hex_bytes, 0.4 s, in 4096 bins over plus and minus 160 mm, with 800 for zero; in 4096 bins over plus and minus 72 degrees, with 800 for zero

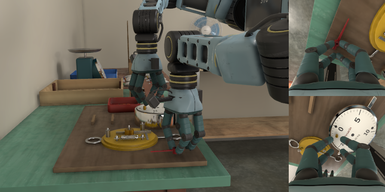R 6 195 881, 0 100 0, 86 0 51, 15, tips 19 -16 131, 19 16 131, -19 16 131, -19 -16 131. L 81 254 658, 0 100 0, -49 0 87, 8, tips 19 12 130, 19 -12 130, -19 -7 131, -19 4 131. Base. Camera 290, 0 21 98, 100 2 0

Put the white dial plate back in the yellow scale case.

7F58098E8800800800DD1800800800800800800800800800800800800800800800800800800FFF800800800800800800800800800800800800800800800
